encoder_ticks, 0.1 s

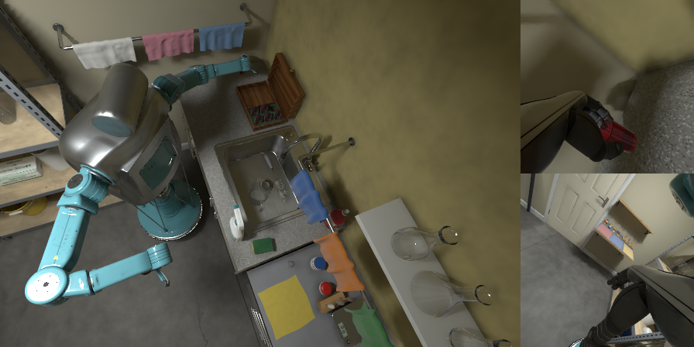R joints 119 70 -121 121 -78 115 14, 291 -402 192, 0 0 -100, -82 -58 0, 96, tips 15 -12 123, 21 106 124, 4 106 125. L joints -8 58 37 53 1 -71 65, 136 868 53, -23 18 -96, 28 -93 -24, 35, tips 15 -20 124, 22 -70 126, 4 -70 125. Torso joints 406. Base. Camera 575 -333 1278, -3 42 -91, 91 39 15
3398,2842,671,3422,1163,3361,2209,96,15,-12,123,21,106,124,4,106,125,1958,2704,2467,2651,2062,1245,2791,35,15,-20,124,22,-70,126,4,-70,125,406,0,0,2048

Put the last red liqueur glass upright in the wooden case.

3396,2842,670,3422,1160,3359,2208,96,15,-12,123,21,106,124,4,106,125,1931,2707,2477,2706,2076,1201,2797,20,16,-37,121,20,-59,123,5,-66,124,407,0,0,2048
